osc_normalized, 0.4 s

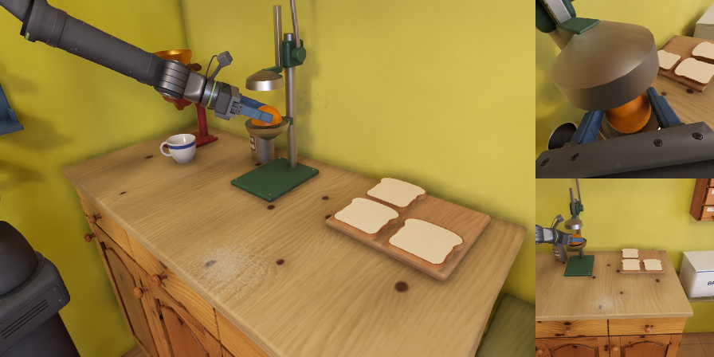R 526 -381 192, 52 -75 -42, -82 -57 0, 68. Camera -161 -772 433, 77 44 -47, 47 -88 -5

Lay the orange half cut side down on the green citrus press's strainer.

[0.002, -0.004, -0.056, 0.000, 0.000, 0.000, -0.19]
